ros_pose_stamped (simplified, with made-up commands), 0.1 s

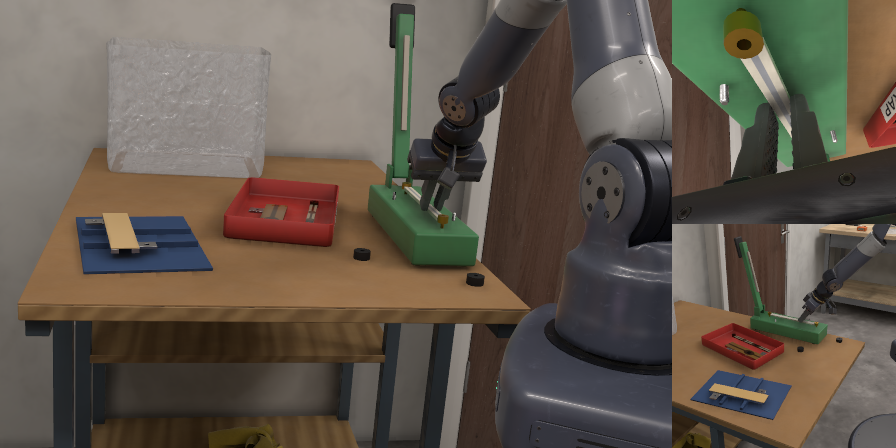R 372 -403 84, 26 -48 -84, 87 49 -1, 13. Base. Camera 93 932 402, 30 -92 -26, -94 -33 8
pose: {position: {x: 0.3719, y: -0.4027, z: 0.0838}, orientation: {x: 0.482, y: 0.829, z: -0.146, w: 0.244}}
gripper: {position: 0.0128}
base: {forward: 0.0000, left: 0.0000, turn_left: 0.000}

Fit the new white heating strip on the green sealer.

pose: {position: {x: 0.3720, y: -0.4026, z: 0.0766}, orientation: {x: 0.481, y: 0.829, z: -0.146, w: 0.244}}
gripper: {position: 0.0000}
base: {forward: 0.0000, left: -0.0001, turn_left: 0.000}
